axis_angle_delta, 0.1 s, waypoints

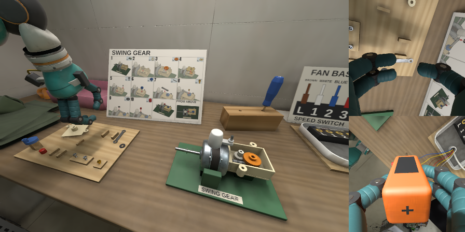R 335 -332 327, -1 0 -100, 67 -74 0, 36, tips 0 -26 145, 12 26 146, -12 26 146. L 469 273 107, 27 1 -96, 96 6 27, 26, tips 0 22 129, 12 -21 131, -12 -21 131. Base. Head 5 32. Camera 197 8 287, 84 8 -53, 9 -100 0

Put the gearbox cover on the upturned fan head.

right position: 0.0 0.1 0.2; gripper: 2.1; thumb: 0.0 3.0 -1.3; index: 0.0 -2.4 -0.8; middle: 0.0 -2.5 -1.0
left position: 0.7 3.1 -1.0; rotation: -0.19 0.18 0.97 17.6; gripper: 2.7; thumb: 0.0 0.0 0.0; index: 0.0 0.1 0.0; middle: 0.0 0.0 0.0
base: 0.0 0.0 0.0
head: -0.7 -1.0
